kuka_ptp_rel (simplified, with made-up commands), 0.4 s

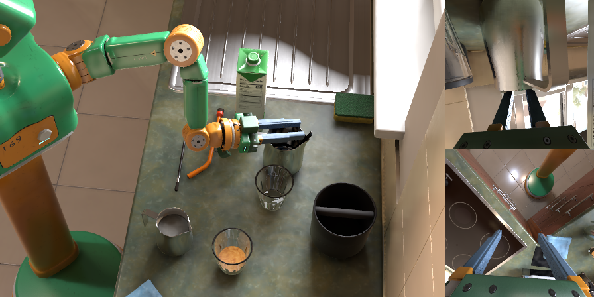R joints 151 44 -130 81 -52 104 -153, 347 -252 257, 0 0 -100, 0 100 0, 80. L joints -59 131 7 108 -158 88 -30, 407 497 128, 46 87 -16, -88 47 1, 23. Torso joints 825. Camera 1040 -220 1472, -43 35 -83, 63 78 0

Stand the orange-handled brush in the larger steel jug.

R: PTP_REL {A1 0.03, A2 0.06, A3 -0.01, A4 0.04, A5 -0.01, A6 0.01, A7 -0.01}
L: PTP_REL {A1 10.13, A2 -1.19, A3 1.48, A4 8.50, A5 9.59, A6 0.56, A7 -4.83}
